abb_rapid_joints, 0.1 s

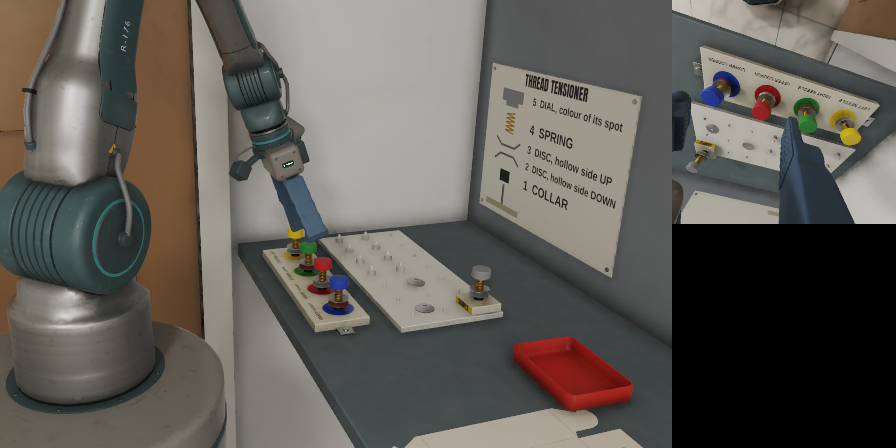R joints 2 15 128 -30 28 72, 484 -75 122, 20 -24 -95, 76 65 0, 90. Torso joints 124. Base. Camera -549 -507 517, 89 32 -33, 34 -94 2
MoveAbsJ [2.2,14.8,127.6,-29.5,28.1,72.3], vmax, fine, tool0;
g_MoveTo 90.0;
Set_torso [123.6];
Set_base [0.0,0.0,0.0];

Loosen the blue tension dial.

MoveAbsJ [2.8,14.8,127.5,-28.2,28.3,73.7], vmax, fine, tool0;
g_MoveTo 50.0;
Set_base [0.2,0.0,0.0];
